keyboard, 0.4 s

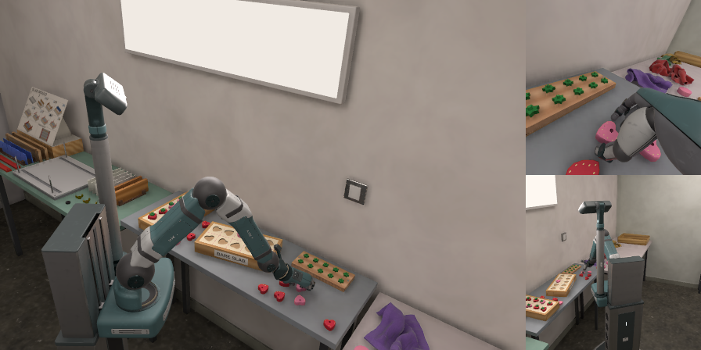R 211 1061 1154, 14 88 46, 96 0 -28, 32, tips 15 14 124, 15 79 125, 6 44 74. Camera 1081, 3 46 89, 100 -6 0

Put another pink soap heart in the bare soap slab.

> r1 i1 e1 x7 thumb 0 5 0 index 0 -5 0
